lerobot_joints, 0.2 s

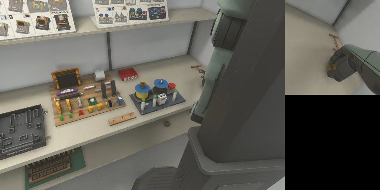R joints 35 7 99 9 -70 -15, 554 -269 21, 0 0 -100, 94 -34 0, 20, tips 20 37 148, 31 77 150, 8 77 150, -14 50 68. Torso joints 628. Base. Camera -332 297 747, 74 -11 -67, -10 -99 6
{"j1.pos": 34.9, "j2.pos": 7.3, "j3.pos": 98.5, "j4.pos": 9.4, "j5.pos": -69.8, "j6.pos": -15.1, "grip.pos": 18, "thumb_x.pos": 19.6, "thumb_y.pos": 37.3, "thumb_z.pos": 148.4, "index_x.pos": 31.5, "index_y.pos": 77.0, "index_z.pos": 150.1, "middle_x.pos": 7.5, "middle_y.pos": 76.7, "middle_z.pos": 149.5, "ring_x.pos": -13.8, "ring_y.pos": 50.2, "ring_z.pos": 68.2, "t1.pos": 627.5, "forward.pos": 0.0, "left.pos": 0.0, "turn_left.pos": 0.0}

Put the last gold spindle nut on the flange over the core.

{"j1.pos": 34.5, "j2.pos": 7.2, "j3.pos": 100.3, "j4.pos": 9.3, "j5.pos": -71.8, "j6.pos": -15.5, "grip.pos": 5, "thumb_x.pos": 22.4, "thumb_y.pos": 64.0, "thumb_z.pos": 138.8, "index_x.pos": 29.0, "index_y.pos": 63.0, "index_z.pos": 145.9, "middle_x.pos": 7.2, "middle_y.pos": 64.4, "middle_z.pos": 144.7, "ring_x.pos": -13.8, "ring_y.pos": 52.2, "ring_z.pos": 67.2, "t1.pos": 627.6, "forward.pos": 0.1, "left.pos": 0.0, "turn_left.pos": 0.0}
